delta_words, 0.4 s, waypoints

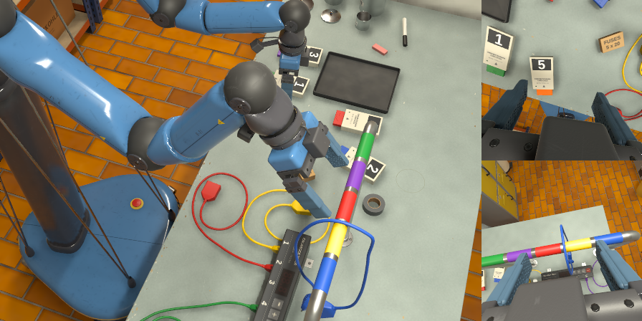R 136 831 546, 57 79 -21, -35 0 -94, 94. L 118 1205 1115, 0 100 0, -17 0 -99, 94. Camera 1427, -1 81 58, 100 1 0

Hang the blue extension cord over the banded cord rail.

R left 37 up 21 away 15 tipnear 4 tipright 11 L right 0
